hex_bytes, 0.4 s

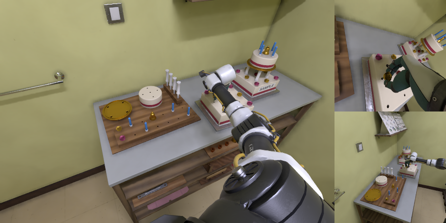R 272 570 717, 0 100 0, 34 0 94, 20, tips 15 27 124, 24 62 126, 6 60 126, -10 43 56, -22 42 51. Base. Head -41 44. Camera 717, 0 70 72, 100 0 0

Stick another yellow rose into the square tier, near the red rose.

7DA80D83A800800800F4C800800800800800800800800800800800800800800800800800800800800
